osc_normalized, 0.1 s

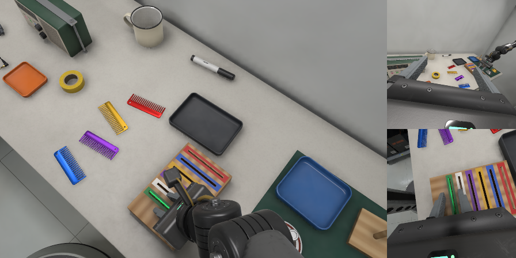R 305 -414 57, 33 48 -81, 83 -56 0, 30. L 483 101 300, 37 -92 -11, -92 -38 6, 110. Camera 152 -479 700, 46 4 -89, 10 -99 1

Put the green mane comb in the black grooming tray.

[0.000, 0.000, 0.000, 0.000, 0.000, 0.000, 0.99, 0.000, 0.000, 0.000, 0.000, 0.000, 0.000, -1.00]
